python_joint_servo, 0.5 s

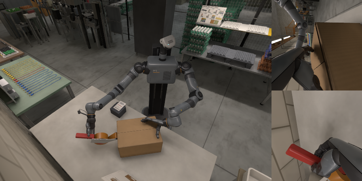R joints 27 44 15 72 52 -64 141, 705 -577 192, 96 26 -6, 0 -22 -98, 17, tips 16 31 123, 25 62 124, 6 66 125, -15 71 121. L joints 59 25 -42 77 106 -61 -114, 630 -119 180, 48 -63 -62, 76 65 -7, 96, tips 17 37 106, 32 -130 106, 6 -131 107, -20 -131 104. Torso joints 619. Base. Camera 1221 -154 1154, -73 -7 -68, -6 100 -4
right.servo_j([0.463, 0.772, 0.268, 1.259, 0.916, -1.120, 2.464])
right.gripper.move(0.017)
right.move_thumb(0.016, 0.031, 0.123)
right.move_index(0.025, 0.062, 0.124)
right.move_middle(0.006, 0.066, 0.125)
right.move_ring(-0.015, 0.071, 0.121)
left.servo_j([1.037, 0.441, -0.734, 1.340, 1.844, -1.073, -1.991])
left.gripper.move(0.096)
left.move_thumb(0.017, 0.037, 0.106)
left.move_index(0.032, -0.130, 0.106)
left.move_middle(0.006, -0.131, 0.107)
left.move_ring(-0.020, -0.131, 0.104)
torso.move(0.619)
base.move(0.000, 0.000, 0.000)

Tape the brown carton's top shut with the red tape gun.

right.servo_j([0.520, 0.803, 0.275, 1.289, 0.931, -1.218, 2.529])
right.gripper.move(0.002)
right.move_thumb(0.022, 0.059, 0.112)
right.move_index(0.024, 0.050, 0.120)
right.move_middle(0.006, 0.054, 0.121)
right.move_ring(-0.015, 0.068, 0.120)
left.servo_j([1.015, 0.434, -0.744, 1.326, 1.835, -1.063, -2.012])
left.move_thumb(0.029, 0.037, 0.106)
left.move_index(0.032, -0.128, 0.108)
left.move_middle(0.006, -0.130, 0.108)
torso.move(0.618)
base.move(0.000, 0.000, 0.001)
